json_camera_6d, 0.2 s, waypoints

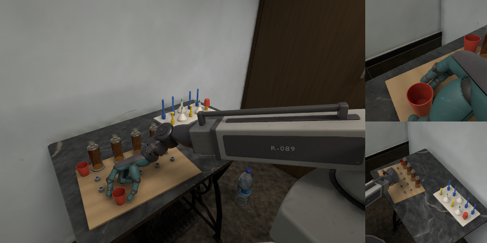R -191 221 557, -17 96 -21, -97 -12 21, 50, tips 15 15 122, 24 80 123, 7 80 123, -9 32 78, -18 32 70. Base. Camera 499, 1 -88 -48
{"arm": {"position": [-0.191, 0.221, 0.557], "rotation": [-0.175, -0.240, -0.955, -0.970, -0.125, 0.209], "gripper": 0.050, "thumb": [0.015, 0.015, 0.122], "index": [0.024, 0.080, 0.123], "middle": [0.007, 0.080, 0.123], "ring": [-0.009, 0.032, 0.078], "little": [-0.018, 0.032, 0.070]}, "base": [0.000, 0.000, 0.000]}

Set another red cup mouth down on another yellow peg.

{"arm": {"position": [-0.191, 0.223, 0.557], "rotation": [-0.177, -0.234, -0.956, -0.969, -0.127, 0.211], "gripper": 0.050, "thumb": [0.015, 0.015, 0.122], "index": [0.024, 0.080, 0.123], "middle": [0.007, 0.080, 0.122], "ring": [-0.009, 0.032, 0.078], "little": [-0.018, 0.032, 0.071]}, "base": [0.000, 0.000, 0.000]}
